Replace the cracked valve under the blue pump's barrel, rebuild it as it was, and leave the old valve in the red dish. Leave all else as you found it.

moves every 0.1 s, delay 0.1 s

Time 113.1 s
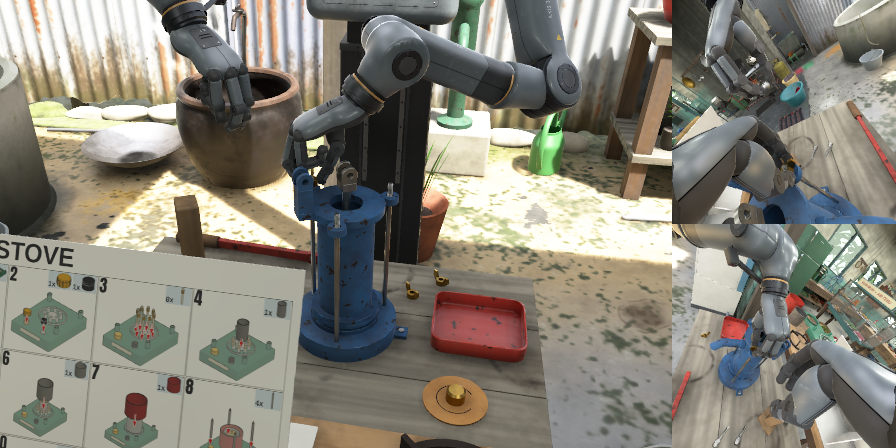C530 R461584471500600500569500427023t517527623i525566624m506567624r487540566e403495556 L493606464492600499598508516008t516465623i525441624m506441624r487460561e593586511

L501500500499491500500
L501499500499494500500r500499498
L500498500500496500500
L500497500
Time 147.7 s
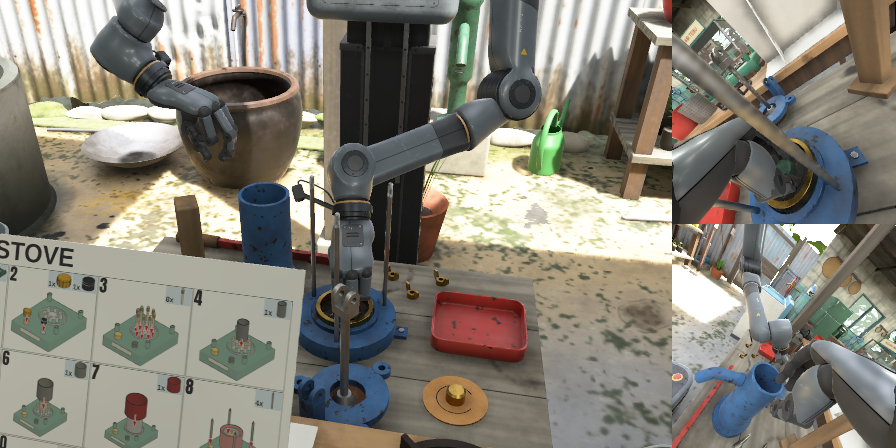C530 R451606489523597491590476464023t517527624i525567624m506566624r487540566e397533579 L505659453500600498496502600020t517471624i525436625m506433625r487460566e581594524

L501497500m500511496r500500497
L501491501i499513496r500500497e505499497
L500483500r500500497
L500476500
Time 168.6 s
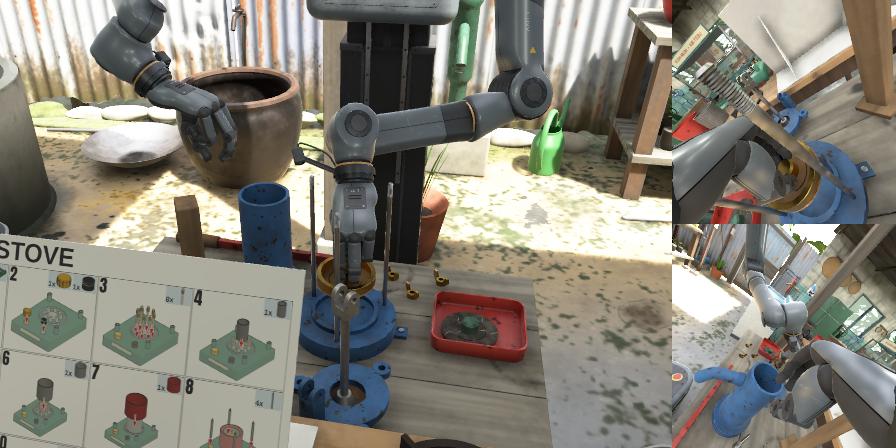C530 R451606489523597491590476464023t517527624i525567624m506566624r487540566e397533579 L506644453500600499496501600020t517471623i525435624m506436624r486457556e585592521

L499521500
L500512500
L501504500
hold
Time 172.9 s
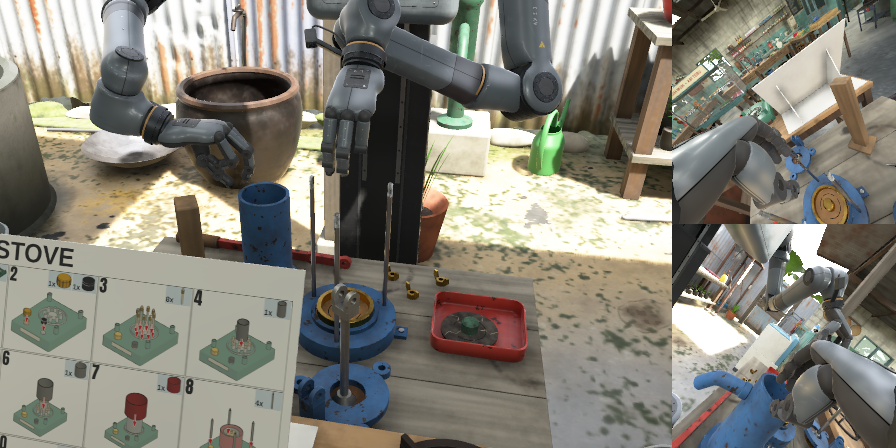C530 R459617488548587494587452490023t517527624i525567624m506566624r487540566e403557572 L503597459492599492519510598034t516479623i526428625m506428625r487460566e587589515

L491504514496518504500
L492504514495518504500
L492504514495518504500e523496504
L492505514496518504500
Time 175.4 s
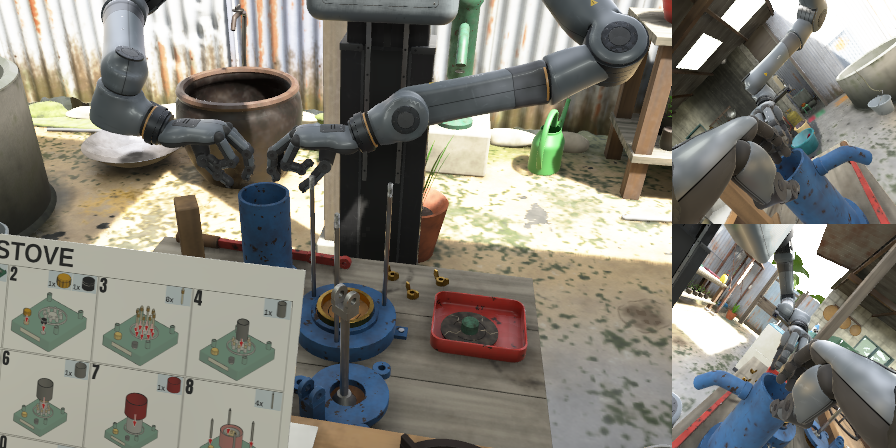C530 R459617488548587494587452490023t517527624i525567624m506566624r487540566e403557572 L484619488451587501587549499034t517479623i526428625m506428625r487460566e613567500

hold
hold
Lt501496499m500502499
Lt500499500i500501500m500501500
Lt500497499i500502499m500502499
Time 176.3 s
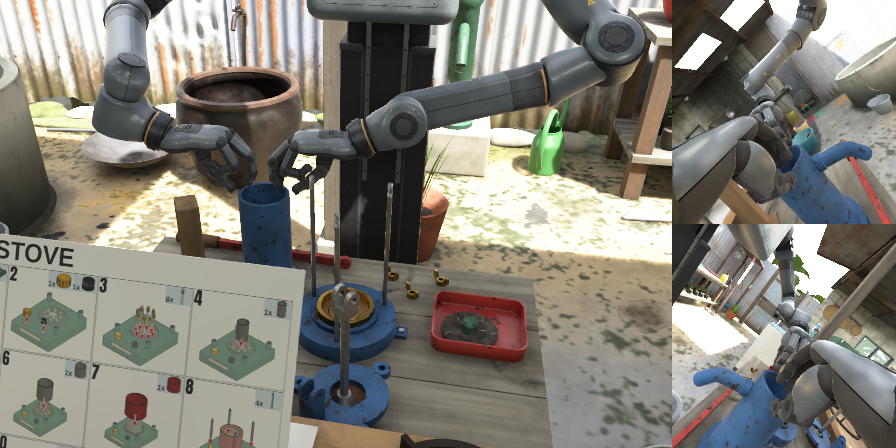C530 R460620487548587494587451490023t517527624i525567624m506566624r487540566e404559570 L483622487451587501587549499017t517469623i525435625m506436624r487460565e611567499

R500517499 L500516499i500498500
R500513501 L500512500t500504500
R500508501 L500509501t500502500i500499500
R501504500
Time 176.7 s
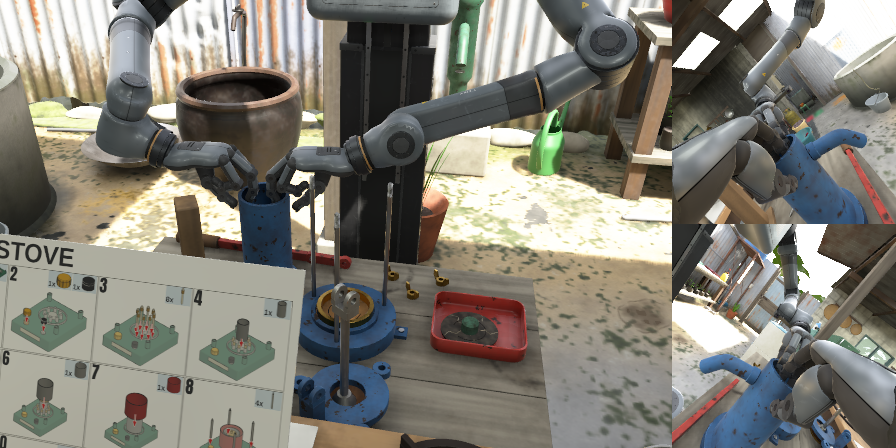C530 R460626486548587494587451490023t517527624i525567624m506566624r487540566e406563569 L482628486451587501587549498023t517472624i525433625m506434625r487460567e609567498

hold
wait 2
Rt500506500i500496500m500496500 Lt500494500i499505500m500505500
hold
Rt500505500i500496500m500496500 Lt500494500i499506500m500506500
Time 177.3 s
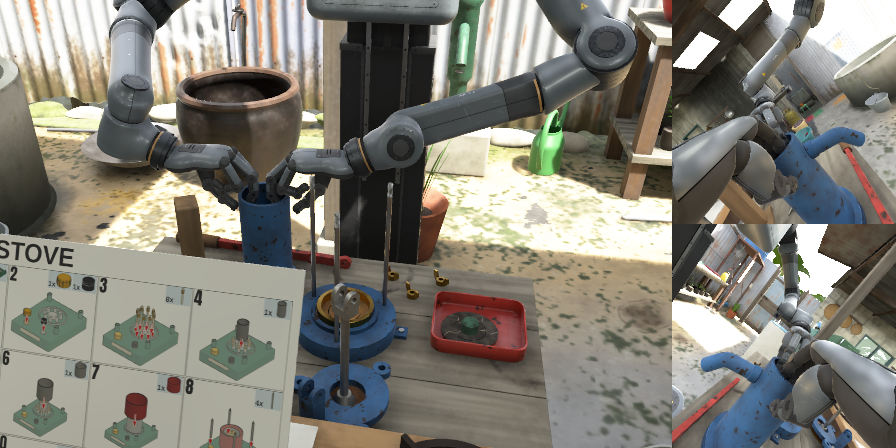C530 R460627486548587494587452490020t517529624i525566625m506565624r487540566e407563568 L482629486451587501587549498021t517472624i525434625m506434625r487460567e608568498

Rt500505500i500495500m500496500 Lt500495500i499506500m500506500
Rt500505500m500496500 Lt500495500i499506500m500506500
Rt500505500i500495500m500496500 Lt500500499i500501500m500506500
Rt500500499i500500499m500496501 Lt500500499i500500499m500506500
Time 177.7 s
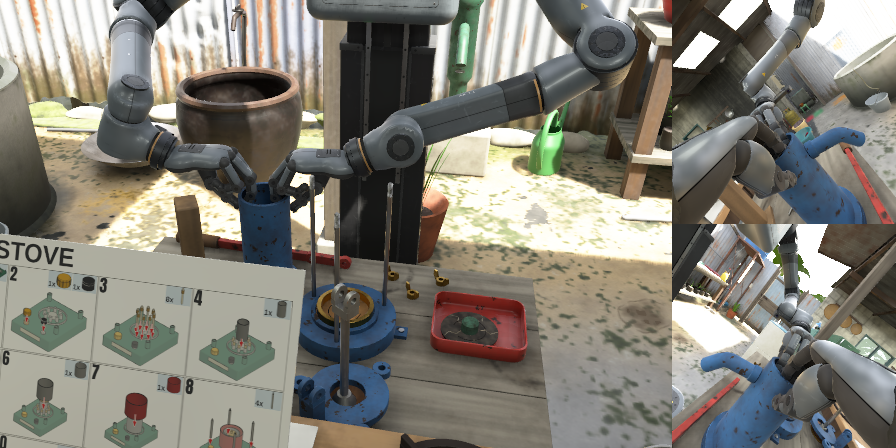C530 R460627486548587494587452490009t517535624i525561625m506560624r487540566e407563568 L482629486451587501587549498010t516467624i525439626m506442625r487460567e608568498

R500500500i500500499m500496500 Lt501490497i499508497m500503498
Rm500495500 Lt503476492i499515495m500507495r500500497
Rt501507498i500497499m500497498 Lt505465485i498520493m500513491
Rt502520493i499491497m500491495r500501498 Lt505464482i498521492m500515491r500500497
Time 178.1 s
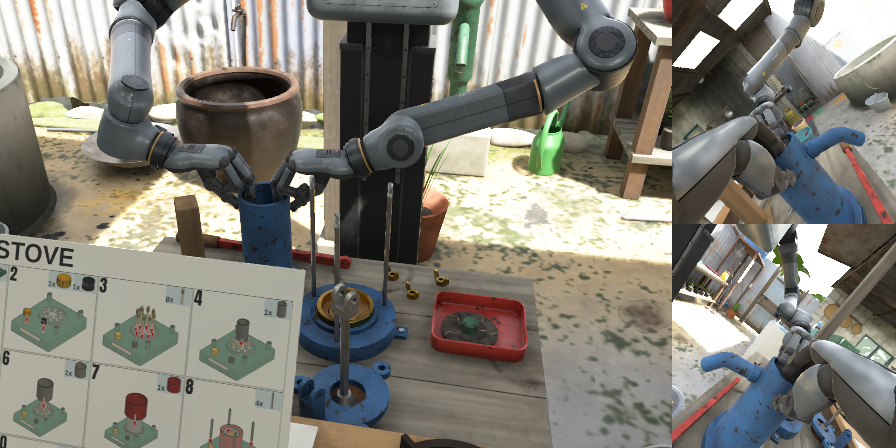C530 R460627486548588494587452490007t517534623i525561624m506556625r487540566e407563568 L482629486452587501587548498005t517465623i525441625m506447624r487460566e608568498

Rt503527490i499487496m500488493r500500497 Lr500500497
R500498500501500500500t503524490r500500497 L500498500i498521491m500515491r500500497
R501496500503500499500r500500497 L501496500502500501500r500500497
R501494499504500499500t504526488i499487495m500486492r500500497 L501494499504500501500
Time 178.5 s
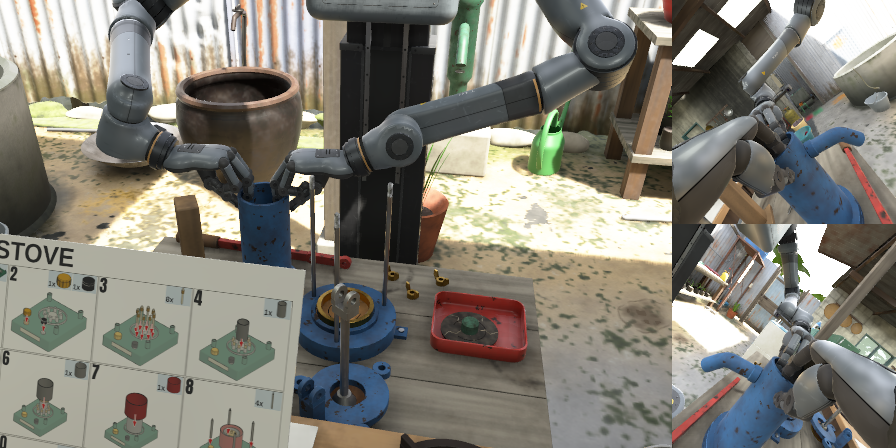C530 R460627486548588495587452489002t517538623i525559624m506555625r487540564e407563568 L482629486452588501588548499002t517463623i525442625m506447624r487460562e608568498

R500492499504500499500t504529486i499485494m500484491r500500497 L500491499504501501500r500500497
R500491499504500499500t505533483i499483493m500483490r500500497 L500489500504501501500
R500491500505500499500t505532483 L500489501505500501500
R500485500504500500500r500501497e496492496 L501486502504500501500r500499499
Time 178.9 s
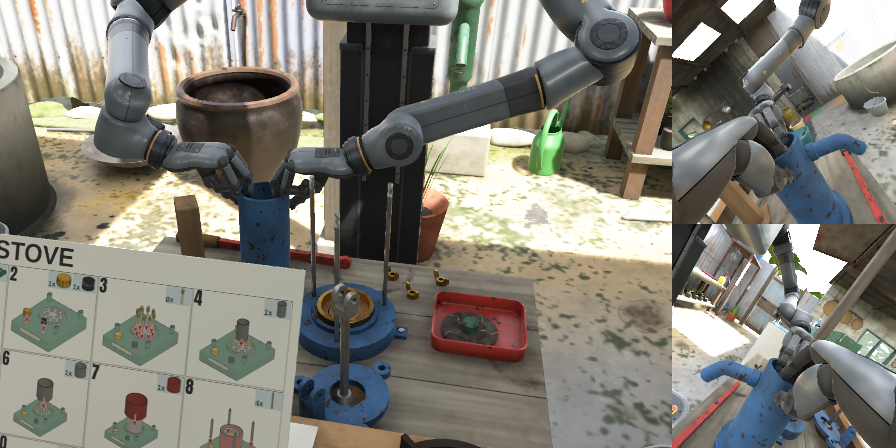C530 R460625486549587501587452486001t516539623i525558624m506555624r487540560e406563567 L482627485453588507588547502002t515463623i524443625m506447624r487460558e608564494

R500479500502500499500e494488498 L501480502
R500469500501500499500 L501467502501501502500
R500459501r500501499 L502455502r500499499
R500448501 L501446502
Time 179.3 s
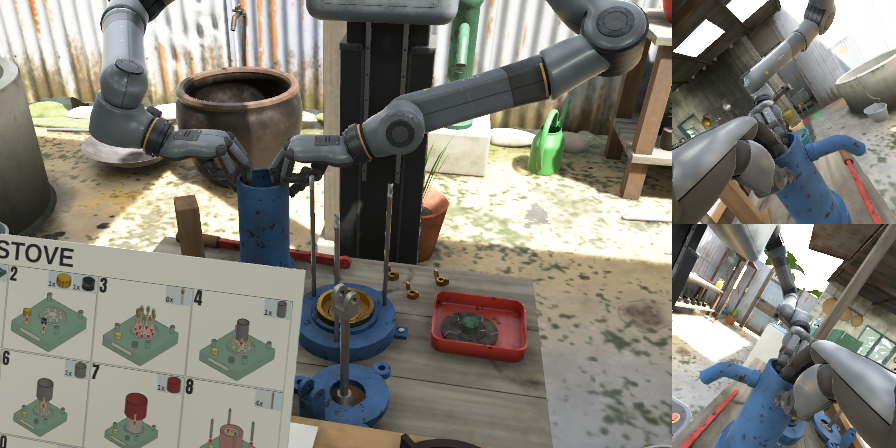C530 R460618486549587504586452484001t516539622i525558624m506555624r487541557e404558566 L482620485453588511588547504002t515463623i524443625m506447624r487459558e609559492

R500445501e489473505 L501444503
R500442500e490471503 L501441502
R500442500501500499500e492473503 L501441502501501501500
R499443501e494474502 L501442502
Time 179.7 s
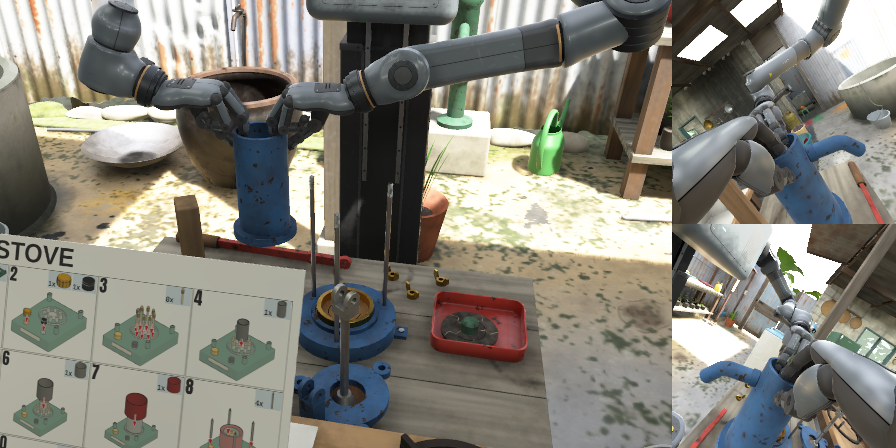C530 R460595486549587504587453484001t516539622i525558624m506555625r487542557e399547569 L482597485453588511588547504002t516463623i524443625m506447624r487458557e613548489

R500444501e495474501 L502443502
R502443499e497484500 L504443501e505451496
R505444496501501500500e499497496 L507444498e504438498
R509453492e501507490 L511454494501502501500e502426504
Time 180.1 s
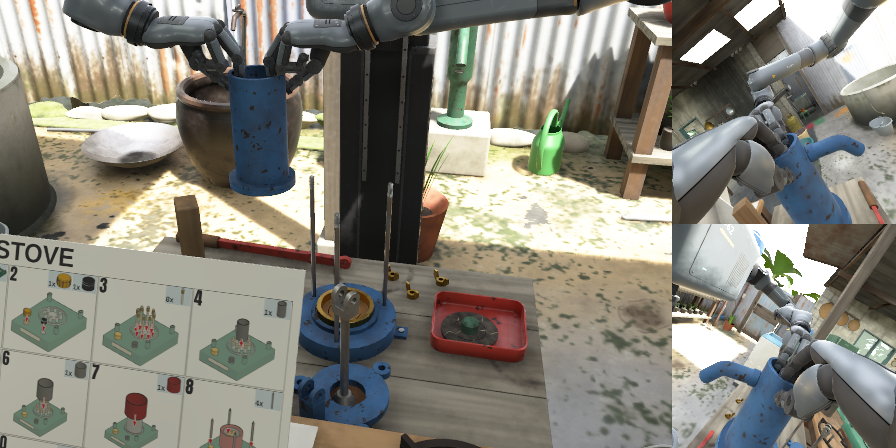C530 R461571486549587505586452484001t516539622i525558624m506556625r487542557e397537570 L482573485453587512588547504002t516463623i524443625m506447624r487458557e615529485

R513470489500502499500e502511486 L514470488e504446508
R514482486 L516481485500502501500e511493509
R515486486500502499500 L517485486e517518509
R519486484500502499500 L521486485500503501500e516524509
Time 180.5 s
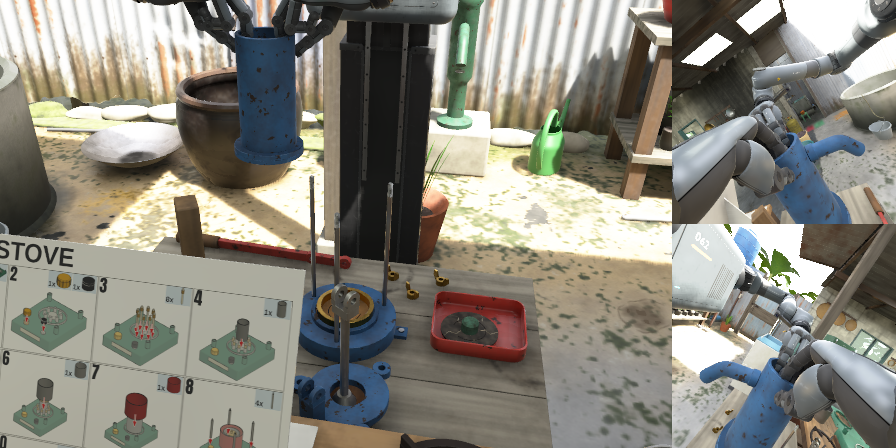C530 R465558482549587505586453482001t516539622i525558624m506556625r487542557e398539565 L487559480453587513588547503002t516463623i524443625m506447624r487458557e617511488

R528491478500503500500 L530491476500504501500e517526511
R536496471500505500500 L538495469500505501500
R540499466500505499500 L542498464500505501500
R539500467499505499500 L540499465501505501500
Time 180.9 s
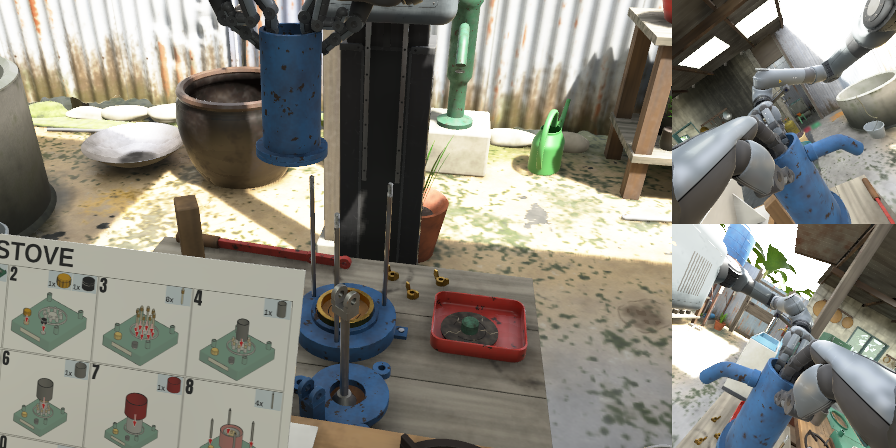C530 R477555472549587503586453478001t516540622i525558624m506556625r487542557e400542553 L499557470454587515588547499001t516463623i524443625m506447624r487458557e625521492

R533499472499504499500t507530484i499483492r500501500 L535498470501504501500
R526498478499504499500 L528497477500503501500
R518498484 L520497484500503501500
R512498490499502499500e506500488 L514496490
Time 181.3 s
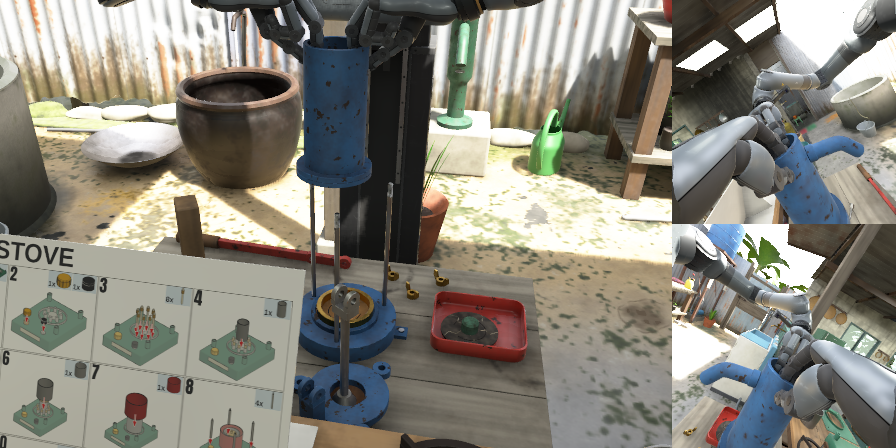C530 R492556459549587501584453473001t517540622i525558624m506556625r486543556e406545538 L514558456454587518588548495001t516463623i524443625m506447624r487458557e628527495

R506497495e502497494 L507496495500501500500
hold
hold
L500496503t507466483r500499500
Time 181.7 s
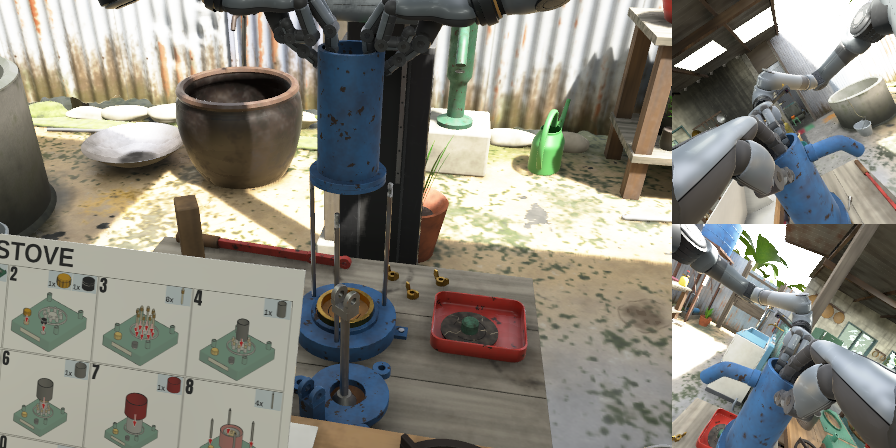C530 R496556456549587500584453472001t517540622i525558624m506556625r486543556e407545535 L518558452455587519588547493001t516463623i524443625m506447624r487458557e628528495

R498497501500501500500
hold
hold
R498509499502499499500 L500507501502499501500e500501500
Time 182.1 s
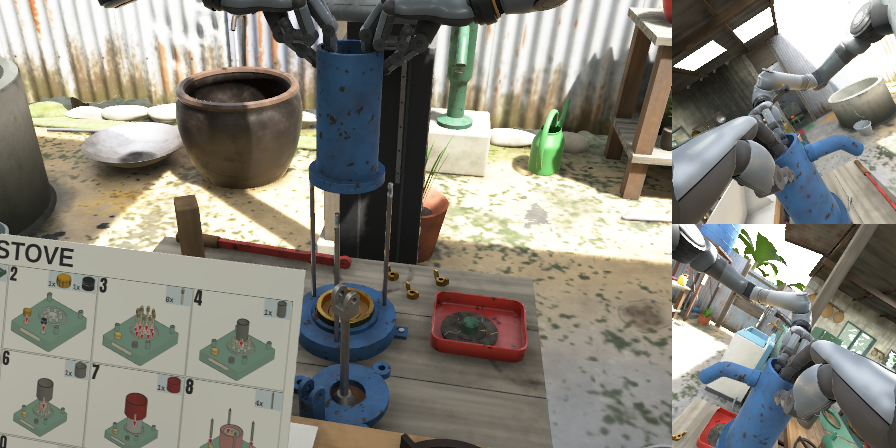C530 R496556456549587500584453472001t517540622i525558624m506556625r486543556e407545535 L517558452455587519588547493001t516463623i524443625m506447624r486457557e628528495

R497522498504499498500 L500520500504499500500e497506498
R498534498 L500533500504499500500e496513498
R498540499 L500539500e497518500
R499545501500500500500 L500543502e497521501
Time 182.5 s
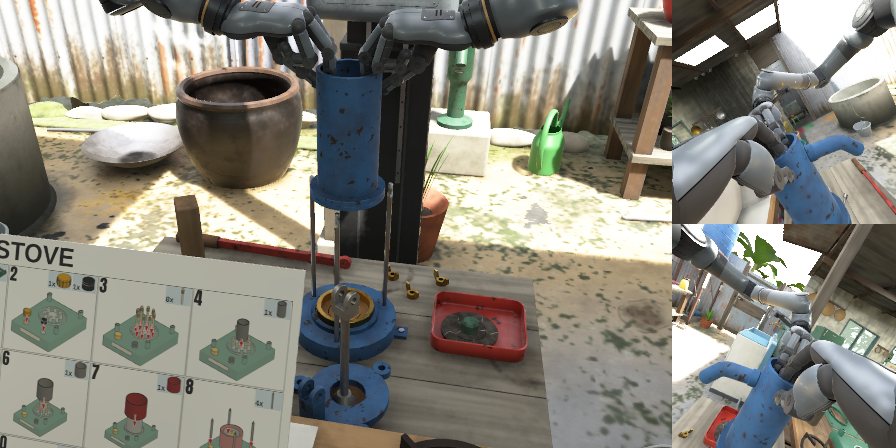C530 R495565455550586504583453471001t517540622i525558624m506556625r486543556e409549535 L517567452455587521588547496002t516463623i524443625m506447624r486457557e627531495

R499546501 L501545502e496521501
R499547501 L501546502e494524501
R499547501 L500546502e493524501
R499545501 L500543502e492523501
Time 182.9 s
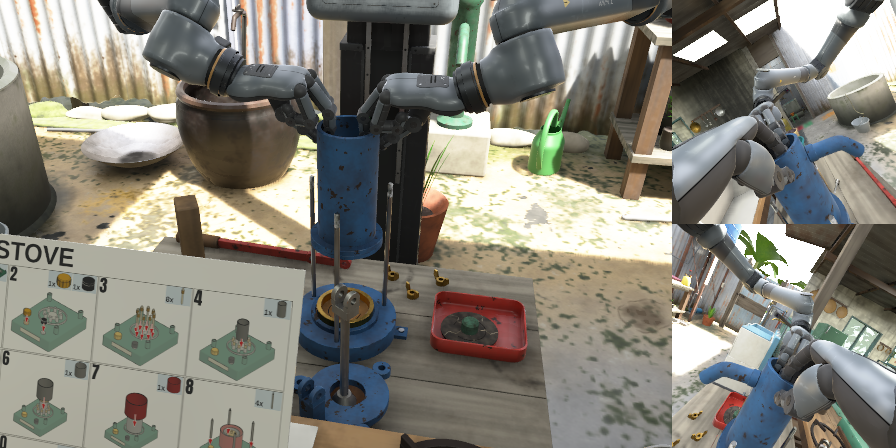C530 R495586455550587504584453471001t517540622i525558624m506556625r486543556e411557537 L517588452455587521588546496002t516463623i524443625m506447624r486457557e625540495

R499541502 L500540502e491522501
R500534502 L500533502e492519502
R500528501 L501527502e493515501
R500520501 L501519502e494511501
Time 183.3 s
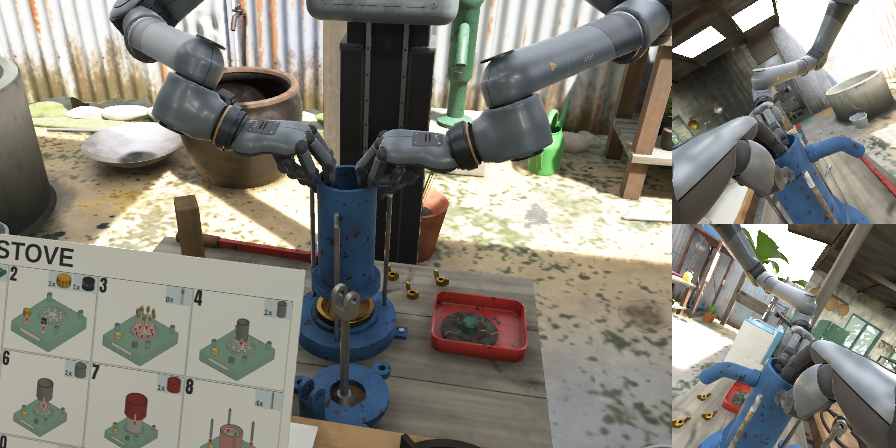C530 R495605455550587504584453471001t517540622i525558624m506556625r486543556e415564538 L517607452456587522589546497002t516463623i524443625m506447624r486457557e621550495

R499513502 L500512502e496508501
R499505502 L500504502e498504501
Rt506530485 Le499502500
hold
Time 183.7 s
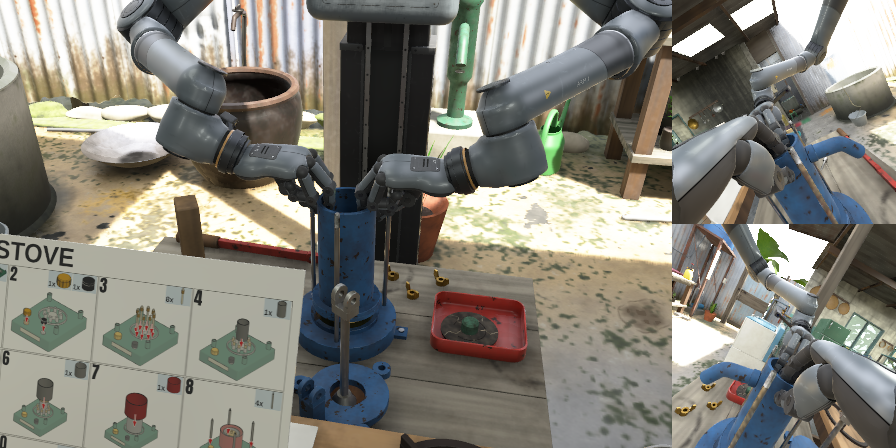C530 R495613455550587504584453471001t517540622i525558624m506556625r486543556e418567538 L517614452456587521589546496002t516463623i524443625m506447624r486457557e619553495

hold
hold
R500498501500501499500 L501498501500501502500
R500500502501502500500 L501500501501502502500
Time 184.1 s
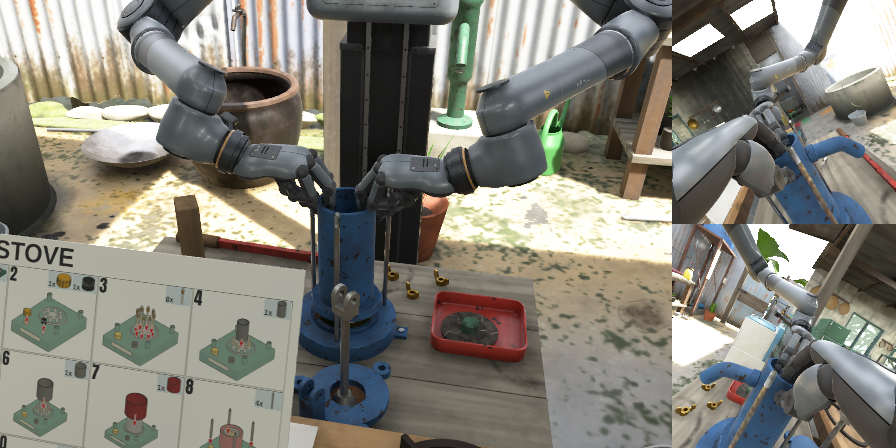C530 R495613455550587504584453471001t517539622i525558624m506556625r486543556e418567538 L517614452456587521589546496002t516463623i524443625m506447624r486457557e619553495

R500502502501502500500 L500501501
R499502502 L500501501501502501500
R500502502 L501502501
R500503501 L501501501
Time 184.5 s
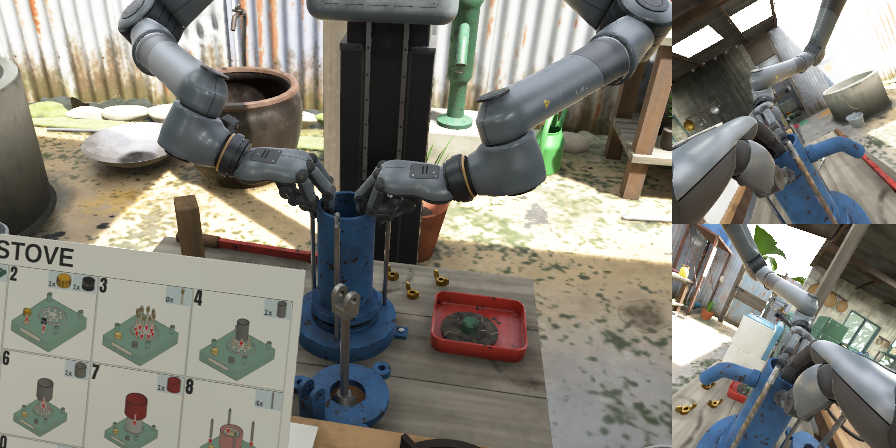C530 R495615455550587503583454469001t516539622i525558624m506555625r486543556e418567539 L517616452455586524588547495001t516463623i524443625m506447624r486457557e617555495

R500504502 L501503502
R501505502 L501504502
R501505502 L502505502
R501505502501500500500
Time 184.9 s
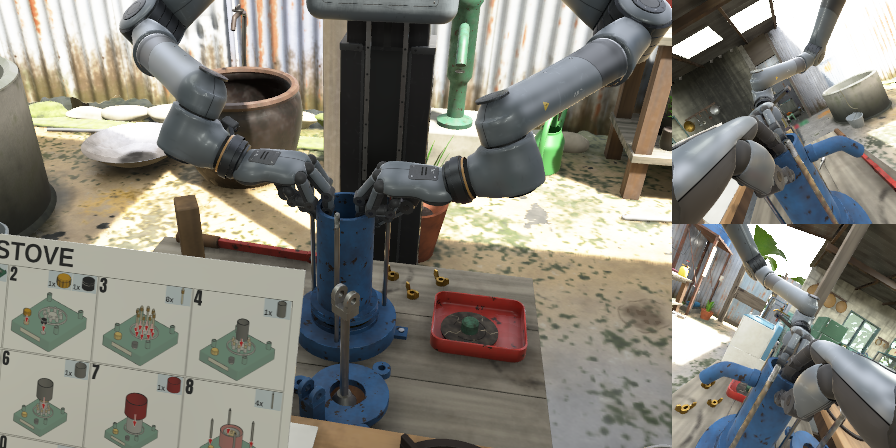C530 R495615455550587503583453469001t517540622i525558624m506556625r486543556e418568539 L517617452455586523588547494001t516462623i524443625m506447624r486457557e616556495

hold
L502504501
hold
hold
R501500501 L502500501
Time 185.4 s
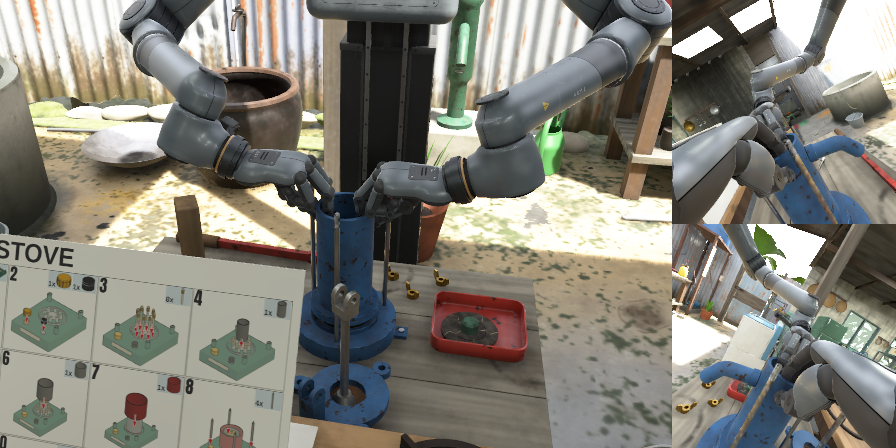C530 R495615455550587503583454469001t517540622i525558624m506556625r486543556e418568539 L517617452455586523588547494001t516462623i524442625m506447624r486457557e616556495

R501496501 L502496501
R501493500 L502493501
R500491500 L501490501
R500491501 L500490501
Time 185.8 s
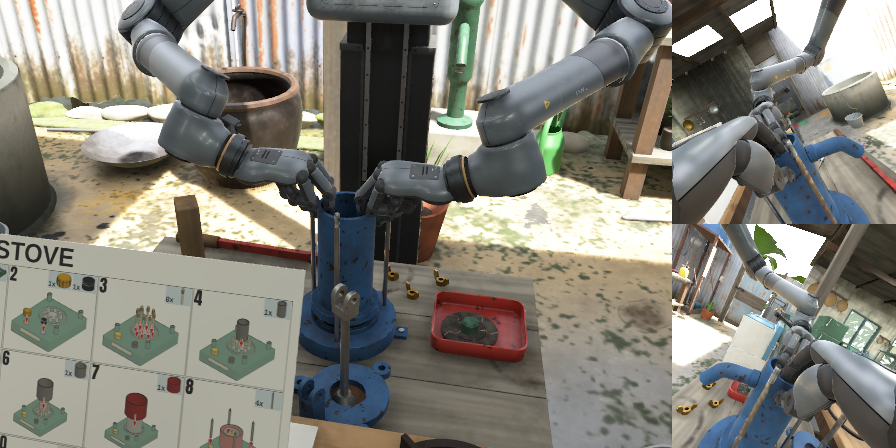C530 R495614455549587504583454469001t516540622i525558624m506556625r486543556e418568539 L517616452456586524588547495001t516462623i524443625m506447624r486457557e617556495

hold
L501495502
R500497501
hold
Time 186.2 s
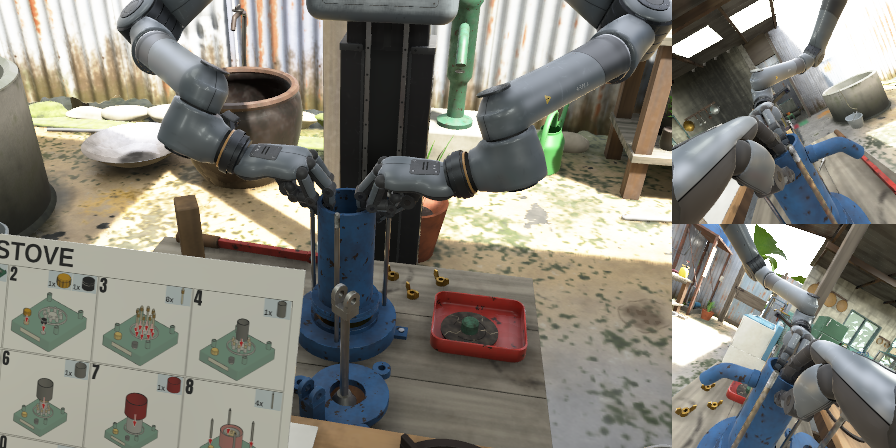C530 R495613455549587504583454469001t516540622i525558624m506556625r486543556e417567539 L517615452456586524588547494001t516463623i524443625m506447624r486457557e617555495

hold
R499500502500501499500 L500498501
R498502502500501498500 L499501501501501500500e497499497
R499504502 L499502501e496500497
R499503501 L500502501e498501499
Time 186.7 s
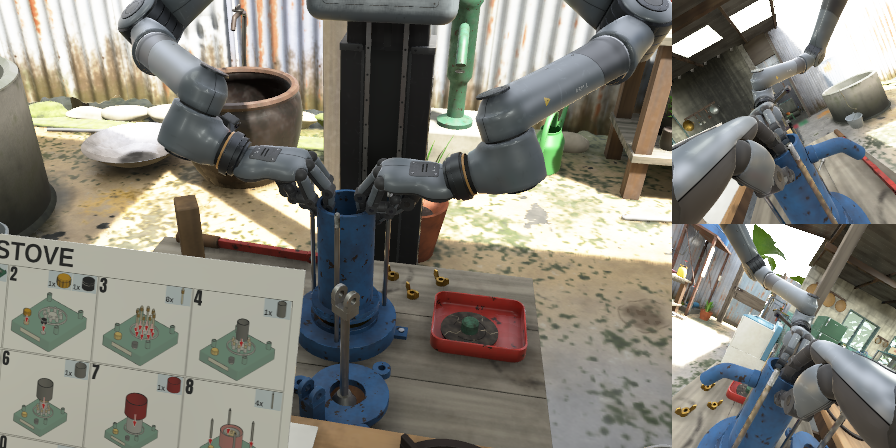C530 R495614456550586503582453468001t516539622i525558624m506556625r486543556e417568539 L517616452456587524588546494001t516463623i524443625m506447624r486457557e617555495

R500503501 L501502501
R501505502 L501504502
R500505502501500500500 L501504502i498521490m500514491
hold
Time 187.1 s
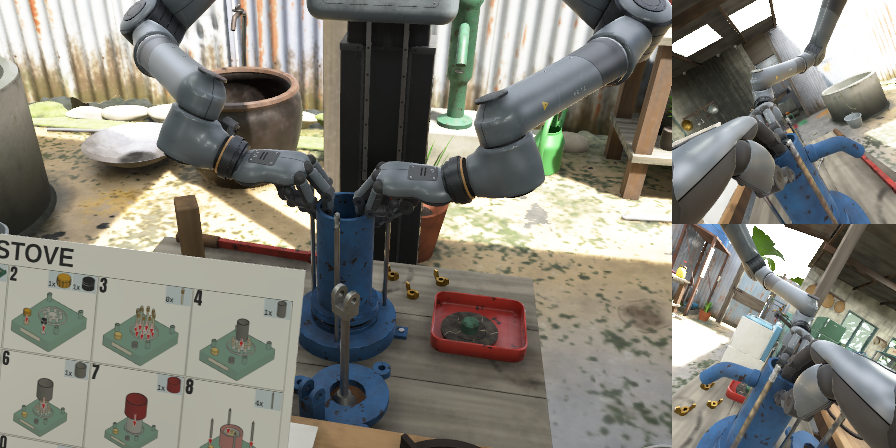C530 R495615455551586503582453468001t517540622i525558624m506556625r486543556e418568539 L517617452456586524588547494001t516462623i524443625m506447624r486457557e616555494

hold
Rt506529486i499482492
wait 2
R500501501 L501500502
R501497501 L501496502
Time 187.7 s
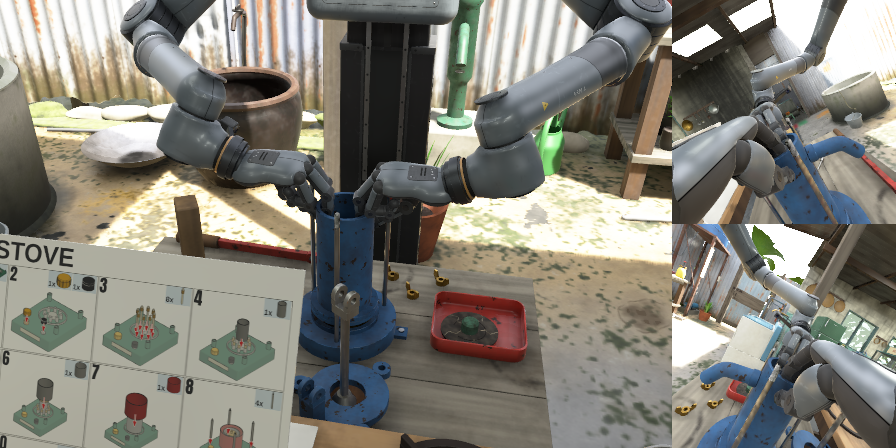C530 R495615455551586503582453468001t517540622i525558624m506556625r486543556e418568539 L517617452456586524588547494001t516462623i524443625m506447624r486457557e616555494

R500493501 L501492502
R500491501 L501489501
R500491501 L501490501
hold
